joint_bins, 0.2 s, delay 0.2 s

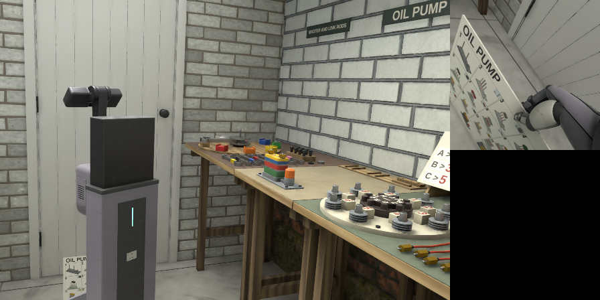R joints 72 55 45 91 -151 -31 110, 392 -272 279, -25 15 -96, 89 -36 -29, 0, tips 13 34 104, 18 44 106, 2 42 104, -11 40 102. Torso joints 431. Base. Camera -1283 884 1203, 61 -78 -16, -78 -62 6

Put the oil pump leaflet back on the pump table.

160 145 119 151 152 118 101 0 128 128 128 128 128 128 128 128 128 128 128 128 128 128 128 128
